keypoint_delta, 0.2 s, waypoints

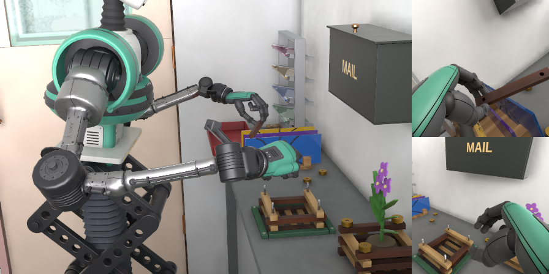R 137 429 1128, 12 71 70, 86 -43 28, 32, tips 15 23 125, 24 71 126, 6 70 125, -10 40 66, -22 39 59. L 153 486 1747, 46 80 -38, -79 56 23, 13, tips 15 -34 123, 24 -62 125, 6 -63 125, -11 -43 56, -22 -42 50. Base. Camera 641, -1 29 96, 100 4 0

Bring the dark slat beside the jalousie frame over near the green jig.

R500500500496502499504498501t500500500i500500500m500500500r500500499l500500500 L514497448491499492471516495t501484494i499507498m500508497r500500500l500500500 B500500500
